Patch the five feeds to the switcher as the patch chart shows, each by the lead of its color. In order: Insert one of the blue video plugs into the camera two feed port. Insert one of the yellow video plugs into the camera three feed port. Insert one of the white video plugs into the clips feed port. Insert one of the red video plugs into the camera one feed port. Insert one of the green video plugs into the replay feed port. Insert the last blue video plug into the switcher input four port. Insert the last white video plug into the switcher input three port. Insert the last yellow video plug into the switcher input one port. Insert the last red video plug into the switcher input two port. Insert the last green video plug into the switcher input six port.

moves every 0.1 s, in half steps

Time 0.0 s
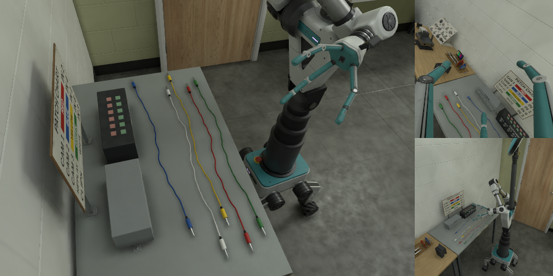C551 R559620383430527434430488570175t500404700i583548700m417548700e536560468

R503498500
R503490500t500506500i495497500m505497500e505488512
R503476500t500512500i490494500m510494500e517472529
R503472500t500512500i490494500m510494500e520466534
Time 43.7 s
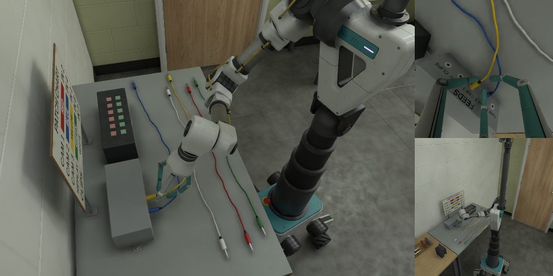C551 R470717369461591487554511417030t500478700i519511699m481511699e518679462

R552452493494470505500
R575448477491452505500
R591448462490438503500
R602456444490430501500
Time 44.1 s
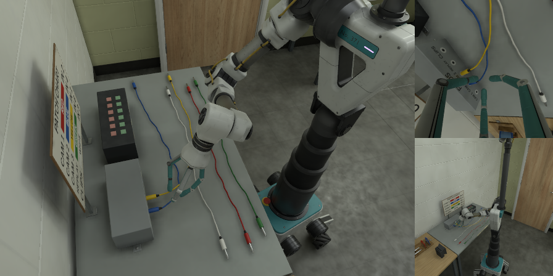C551 R483708364464589472575509435030t500478700i519511699m481511699e517679467

R602466431493426498500
R600480423498426494500e483488480
R597492417501426492500e480486462
R592502416508426491500e476480441
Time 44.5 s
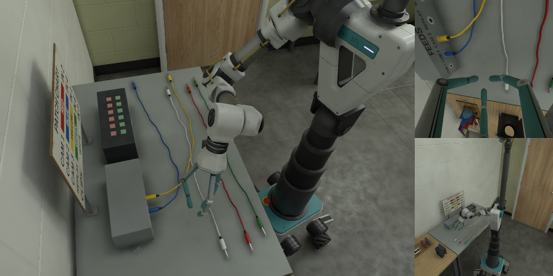C551 R500705350482590459596506472030t500478700i519511699m481511699e514677464

R584512417515428490500
R574522421522430492500
R565532428526432493500
R550536444526442496500
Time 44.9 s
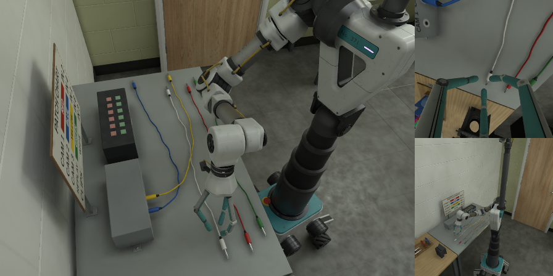C551 R514710337502595468599503514030t500478700i519511699m481511699e510671449

R533534461523454499500
R519528479517472501500
R511522491511484501500
R506514498
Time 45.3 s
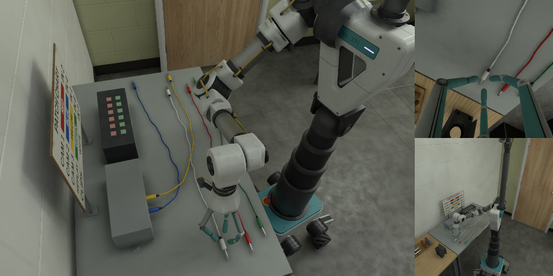C551 R517715334507597479595500530030t500478700i519511699m481511699e509667439

R503508500
R502502499
hold
hold
R506508498505500503500
